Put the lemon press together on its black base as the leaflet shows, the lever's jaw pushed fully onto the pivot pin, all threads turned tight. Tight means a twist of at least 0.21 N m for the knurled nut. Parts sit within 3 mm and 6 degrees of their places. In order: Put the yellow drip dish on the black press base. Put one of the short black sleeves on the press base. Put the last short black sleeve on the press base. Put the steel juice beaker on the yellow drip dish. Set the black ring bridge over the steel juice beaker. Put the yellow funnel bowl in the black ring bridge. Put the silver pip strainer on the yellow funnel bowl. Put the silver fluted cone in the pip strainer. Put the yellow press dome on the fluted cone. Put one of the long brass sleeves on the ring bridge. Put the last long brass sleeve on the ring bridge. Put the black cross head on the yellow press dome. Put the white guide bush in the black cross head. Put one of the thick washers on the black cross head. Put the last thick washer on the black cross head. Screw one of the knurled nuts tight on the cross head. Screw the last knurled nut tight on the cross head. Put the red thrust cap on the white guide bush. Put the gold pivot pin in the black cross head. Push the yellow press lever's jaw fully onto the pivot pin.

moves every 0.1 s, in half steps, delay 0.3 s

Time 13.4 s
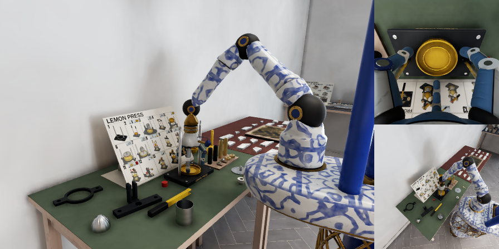C514 R506610508500600499407500463102t500441647i551529647m449530647e558484501

R500410500i490494500m510494500
R500394500t500503500i490494500m510494500
R500386500t500507500i489494500m510494500e548452467
R502384500t500512500i489494500m511494500e546456466
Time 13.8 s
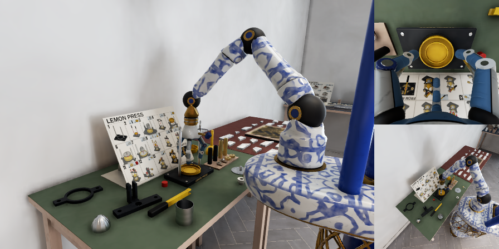C514 R507598508500600499407500463080t500453647i542524647m458524647e562479498

R505386505500502498500t500512500i489494500m511494500e540462464
R517394521500504498500t500512500i495497500m505497500
R532406539498506500500t500505500i495497500m505497500
R551434562498510500500t500505500
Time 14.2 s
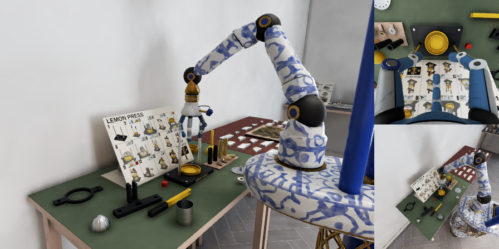C514 R507574508500600500407500463054t500463647i530517647m470517647e572468490

R567466579500512500500t500505498i492495497m508495497
R574494588500512500500t500502500i499499500m501499500
R572514586500514500500
R562548574500512498500
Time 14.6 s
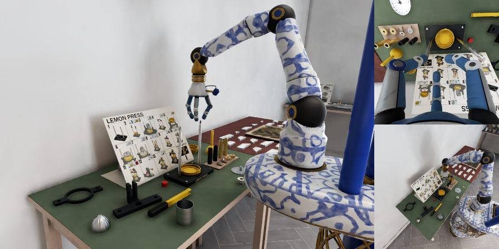C514 R515556518500600500405500469039t500472647i523513647m476514647e581462484

R546578556502508498500
R525600532e500534551
R510610512502502500500
R502606502
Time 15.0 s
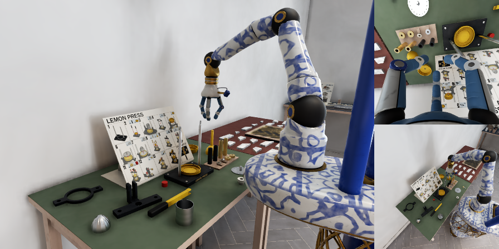C514 R530563535500600499403500477036t500473647i523513647m477513647e587464488

R498594498
R498570498
R498544500
R500520500
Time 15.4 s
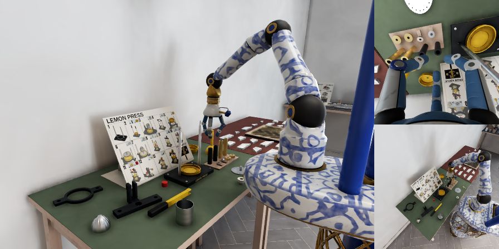C514 R532586538500600500402500478037t500473647i523513647m477513647e585472499

hold
hold
hold
hold
